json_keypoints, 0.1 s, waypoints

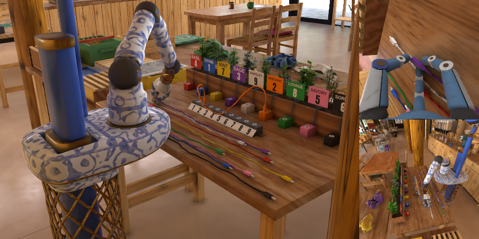R 446 450 841, -2 63 -78, 0 -78 -63, 23, tips 0 -31 147, 14 6 147, -11 6 146. Base. Camera -537 -1203 1505, 52 77 -38, 82 -57 -4
{"arm": {"points": [447.7, 374.1, 933.8, 445.6, 466.5, 854.2, 445.8, 433.4, 827.3], "thumb": [0.0, -30.7, 146.6], "index": [13.6, 6.0, 146.6], "middle": [-10.7, 6.5, 146.2]}, "base": [0.0, 0.0, 0.000]}

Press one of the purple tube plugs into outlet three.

{"arm": {"points": [447.5, 364.8, 926.7, 445.3, 464.0, 856.2, 445.5, 435.0, 827.3], "thumb": [0.0, -30.6, 146.7], "index": [11.6, 6.6, 147.0], "middle": [-9.1, 5.9, 145.9]}, "base": [-0.8, -0.6, -0.001]}
